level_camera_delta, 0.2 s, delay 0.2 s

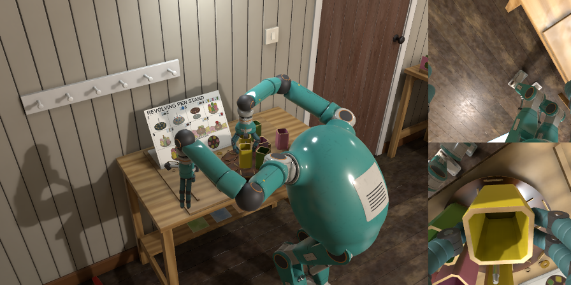R 106 1028 1506, 1 100 0, -100 1 -1, 53, tips 0 -35 145, 12 35 147, -12 35 147. L -128 989 1176, 0 100 0, 15 0 99, 126, tips 0 75 145, 12 -74 147, -12 -74 147. Base. Camera 1998, -2 55 84, 100 3 0

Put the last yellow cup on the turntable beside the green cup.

R509537501500500500485t500512498i500491499m500490499 L500500500 B500500500
